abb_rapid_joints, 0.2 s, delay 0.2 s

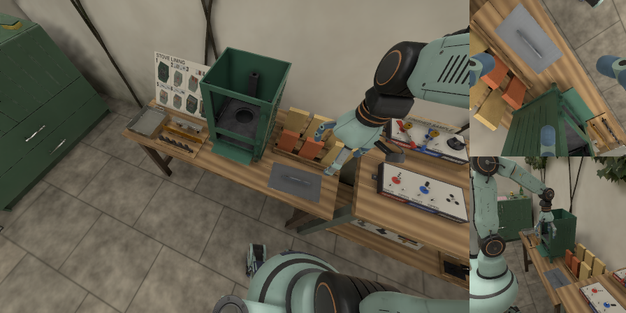R joints 2 -7 125 0 56 -101, 321 -13 433, 0 0 -100, -16 99 0, 107, tips 0 -64 147, 52 30 147, -52 30 147. Torso joints 287. Base. Head 9 61. Camera 36 220 860, 48 7 -87, 15 -99 0
MoveAbsJ [2.1,-7.4,124.5,0.0,55.8,-101.5], vmax, fine, tool0;
g_MoveTo 107.1;
Set_thumb [0.0,-64.2,146.6];
Set_index [52.0,30.3,146.7];
Set_middle [-52.1,30.3,146.7];
Set_torso [286.8];
Set_base [0.0,0.0,0.0];
Set_head [8.8,61.0];

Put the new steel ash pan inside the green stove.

MoveAbsJ [-2.8,-7.2,130.2,-0.4,49.9,-103.9], vmax, fine, tool0;
g_MoveTo 76.8;
Set_thumb [0.0,-52.2,146.5];
Set_index [35.8,20.7,146.5];
Set_middle [-35.8,20.7,146.5];
